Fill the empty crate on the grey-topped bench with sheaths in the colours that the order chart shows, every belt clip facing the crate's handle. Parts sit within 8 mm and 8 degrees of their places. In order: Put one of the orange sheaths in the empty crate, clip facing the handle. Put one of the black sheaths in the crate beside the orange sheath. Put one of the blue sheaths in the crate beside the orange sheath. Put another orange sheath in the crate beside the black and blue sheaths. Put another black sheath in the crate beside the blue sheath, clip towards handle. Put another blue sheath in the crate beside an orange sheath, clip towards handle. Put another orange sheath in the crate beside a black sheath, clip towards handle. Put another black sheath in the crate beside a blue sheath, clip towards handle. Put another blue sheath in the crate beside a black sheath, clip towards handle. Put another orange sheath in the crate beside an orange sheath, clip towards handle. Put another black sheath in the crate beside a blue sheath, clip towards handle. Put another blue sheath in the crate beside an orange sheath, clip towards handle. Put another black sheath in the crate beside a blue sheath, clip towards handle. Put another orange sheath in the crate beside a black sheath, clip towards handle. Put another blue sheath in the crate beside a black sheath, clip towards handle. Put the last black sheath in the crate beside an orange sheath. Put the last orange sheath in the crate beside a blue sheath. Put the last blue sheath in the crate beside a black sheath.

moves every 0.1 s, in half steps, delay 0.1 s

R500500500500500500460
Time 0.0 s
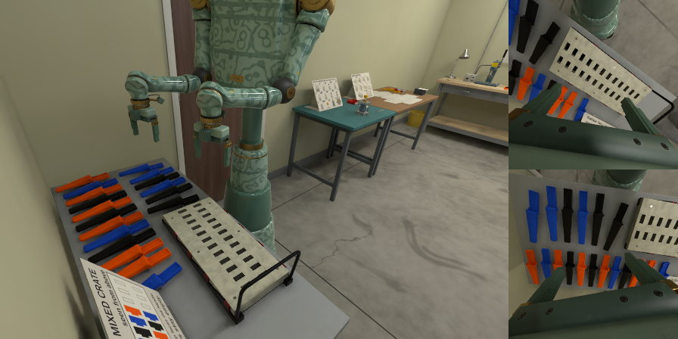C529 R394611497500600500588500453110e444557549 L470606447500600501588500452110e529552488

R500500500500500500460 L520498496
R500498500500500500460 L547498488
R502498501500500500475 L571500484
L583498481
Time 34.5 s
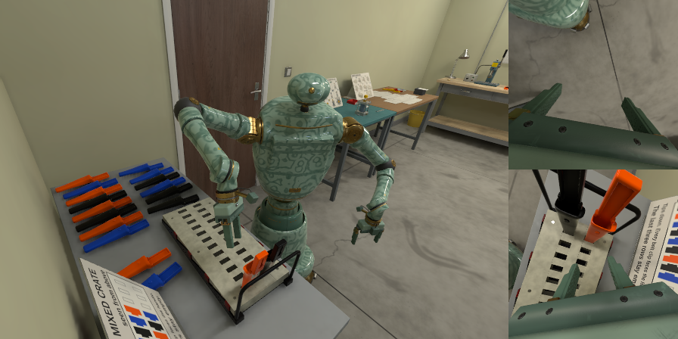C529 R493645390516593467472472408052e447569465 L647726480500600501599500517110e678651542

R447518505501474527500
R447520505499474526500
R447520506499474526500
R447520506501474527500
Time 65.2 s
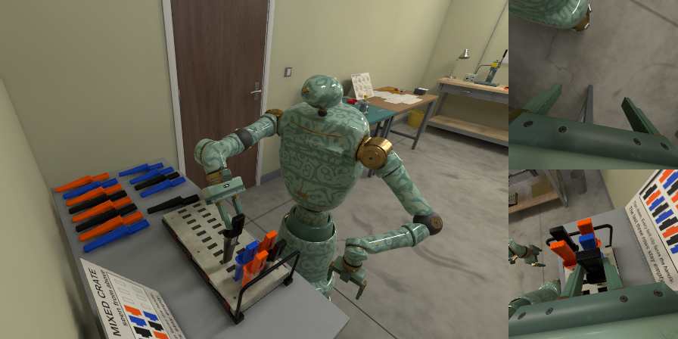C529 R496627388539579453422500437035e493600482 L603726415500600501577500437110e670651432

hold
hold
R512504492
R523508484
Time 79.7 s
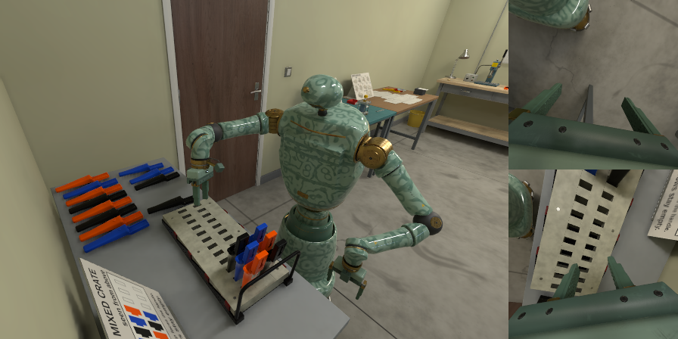C529 R458646440500597477473478406052e459610521 L603726415500600501577500436110e670651432

R414518564506478529500
R416520563506478529500e486502555
R415522560508476530500
R415522560508476530500
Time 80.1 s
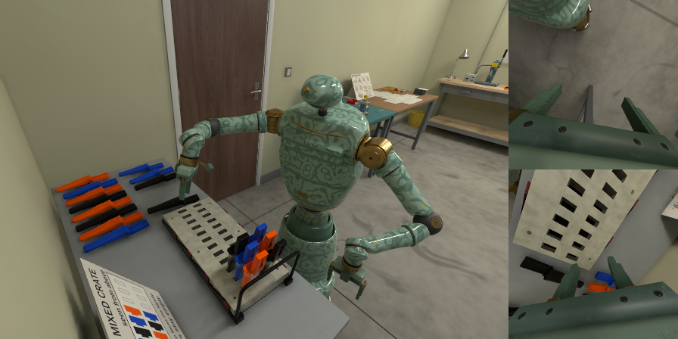C529 R438650454482597481495480402052e454609534 L603726415500600501577500437110e670651433

R415522560507478527500
R415522560507478527500
R415524560506478529500
R418526559506478529500
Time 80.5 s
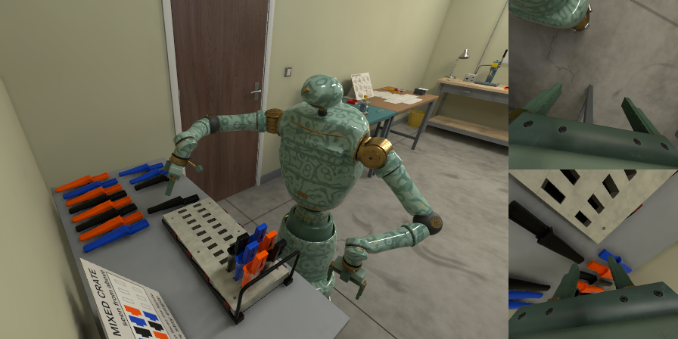C529 R419656467465592481517486402052e453609546 L602726415500600501577500437110e670651433

R422528557506478529500
R426532552507478527500
R439534543505482522500
R452534533503486517500
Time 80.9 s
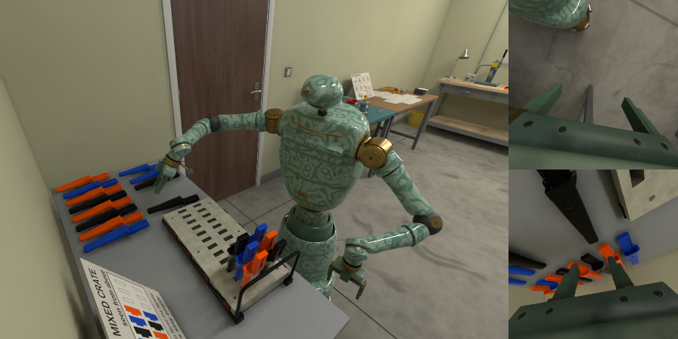C529 R402663479450584479535497406052e453612558 L603726415500600501577500437110e670651433

R475520517501492512500
hold
R502500501
hold
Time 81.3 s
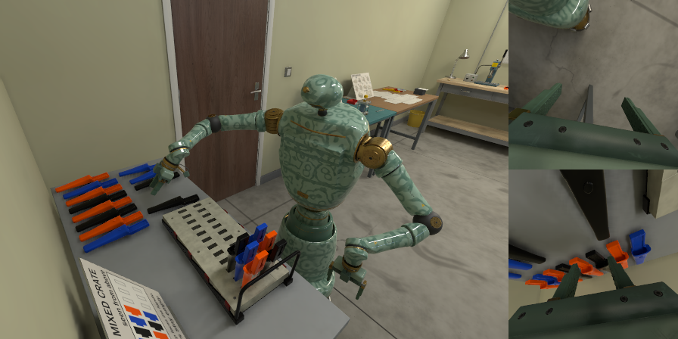C529 R397666482446581477540500408052e454614561 L603726415500600501577500437110e670651433

hold
B499494504
B498485513
B497475522
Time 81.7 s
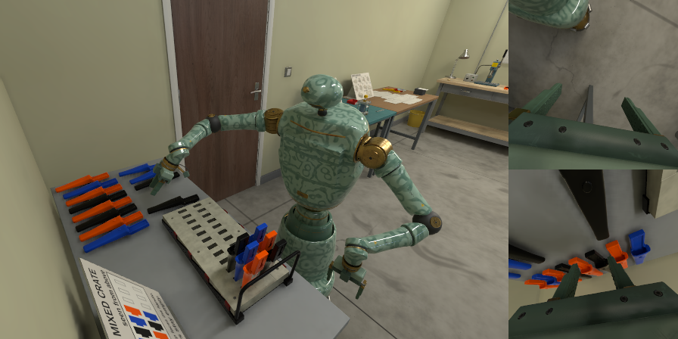C529 R397666481446581476541501409052e453614562 L603726417500600501578500437110e669651434

B497465530
B496458536
B495452541
B496450543
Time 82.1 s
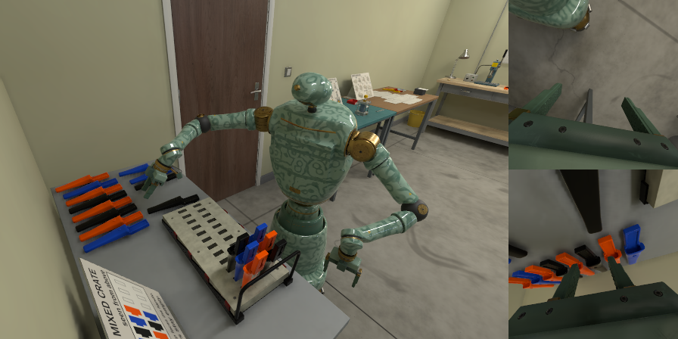C529 R390667474448581471549500413052e441614559 L602726430500600501584500445110e667651451

B496450543
B495452541
B496456537
B496463531
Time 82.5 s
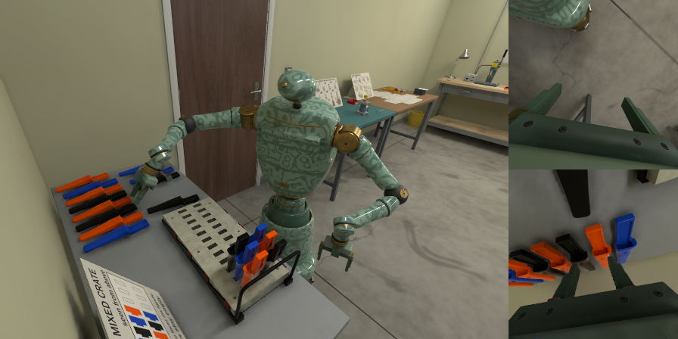C529 R384667463453581465560500420052e422614554 L599726447500600501590500457110e661651476

B497472524
B498483515
hold
hold
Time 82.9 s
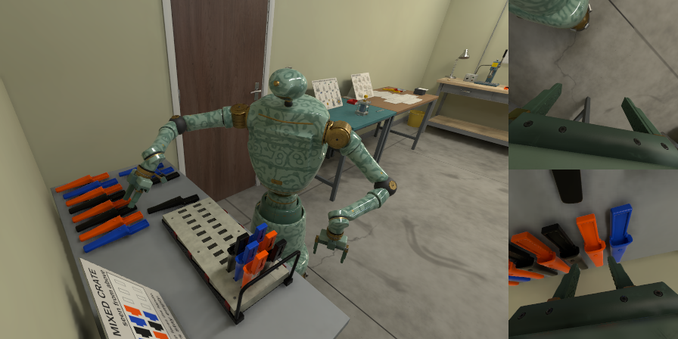C529 R381667458455581462565500424052e412614550 L597725455500600501593500462110e656651491

hold
hold
hold
hold
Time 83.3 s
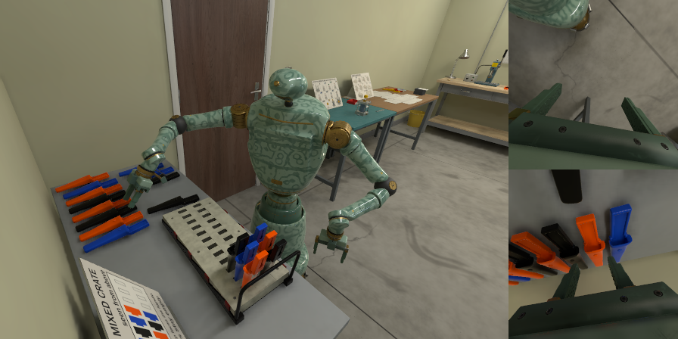C529 R381667458455581462565500424052e412614550 L597726454500600501593500462110e656651491

R502504501
R502526501
R501552498
R501566498
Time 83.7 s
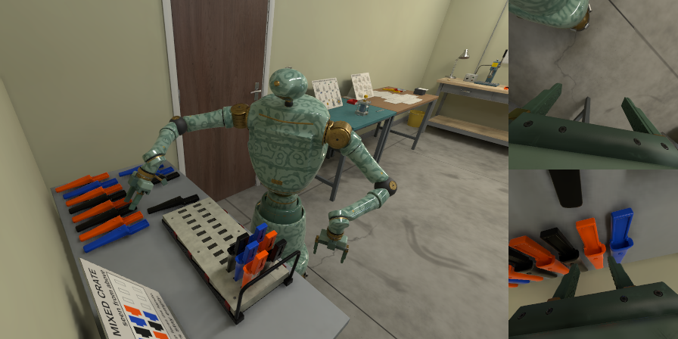C529 R381671457455581462565500424052e412615550 L597726454500600501593500462110e656651491

R501566498
R502554501498502499500
R501538503498502499492
R502522501
